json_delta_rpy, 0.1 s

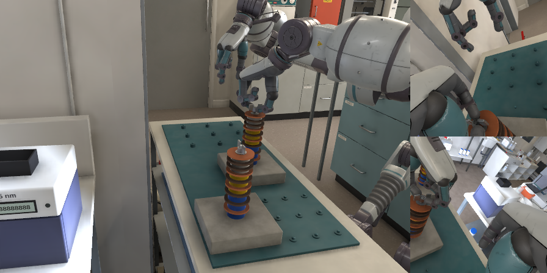R 591 -435 262, 0 0 -100, 99 13 0, 43, tips 21 14 153, 22 101 155, 8 54 92. L 668 -256 205, 2 -2 -100, -13 99 -3, 4, tips 24 -40 133, 27 -73 135, 9 -55 81. Camera 1363 349 506, -60 -70 -39, -77 64 3

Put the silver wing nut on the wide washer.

{"left": {"grip": 0.06, "thumb": {"thumb_x": -0.1, "thumb_y": 2.6, "thumb_z": 0.2}, "index": {"index_x": -0.6, "index_y": -2.2, "index_z": 0.2}}}
